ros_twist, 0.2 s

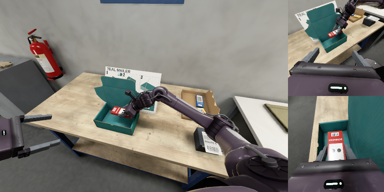R 591 -63 118, 45 59 -67, 80 -60 0, 54. L 456 210 281, 36 -76 -54, -93 -32 -18, 110. Base. Head -21 41. Camera 134 -29 633, 70 -27 -66, -36 -93 0

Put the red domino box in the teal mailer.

right_twist: {linear: {x: 0.097, y: 0.109, z: -0.015}, angular: {x: 0.02, y: -0.02, z: 0.12}}
right_gripper: {position: 0.049}
left_twist: {linear: {x: 0.001, y: 0.002, z: -0.001}, angular: {x: 0.00, y: 0.00, z: 0.00}}
left_gripper: {position: 0.110}
cmd_vel: {linear: {x: 0.000, y: 0.000}, angular: {z: 0.00}}
head: {pan: 0.00, tilt: 0.00}
